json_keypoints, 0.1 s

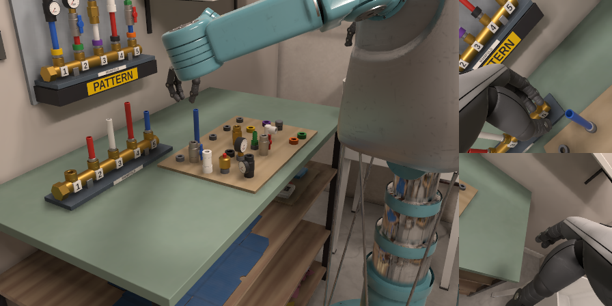R 378 -293 261, 0 0 -100, 100 0 0, 96, tips 15 -12 123, 21 106 124, 4 106 125. L 535 281 174, 0 1 -100, -96 -27 0, 24, tips 15 -27 124, 22 -66 125, 4 -66 125. Base. Camera -410 901 529, 70 -57 -42, -64 -77 -1
{"right": {"points": [378.0, -292.6, 380.9, 320.0, -292.7, 260.9, 436.0, -292.7, 260.8], "thumb": [15.0, -12.0, 123.1], "index": [21.2, 105.6, 124.3], "middle": [4.0, 106.3, 125.3]}, "left": {"points": [534.6, 280.5, 294.4, 513.8, 275.2, 174.3, 555.9, 286.9, 174.4], "thumb": [15.3, -27.2, 124.1], "index": [21.6, -65.8, 124.9], "middle": [3.5, -65.9, 125.2]}, "base": [0.0, 0.0, 0.000]}

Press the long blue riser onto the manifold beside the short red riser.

{"right": {"points": [377.9, -292.5, 380.9, 319.9, -292.6, 260.9, 435.9, -292.5, 260.9]}, "left": {"points": [533.9, 252.7, 279.3, 512.3, 247.0, 159.4, 554.5, 258.8, 159.3], "thumb": [15.5, -27.1, 124.1], "index": [21.6, -65.3, 124.9], "middle": [3.5, -66.1, 125.3]}, "base": [-0.2, -0.1, 0.000]}
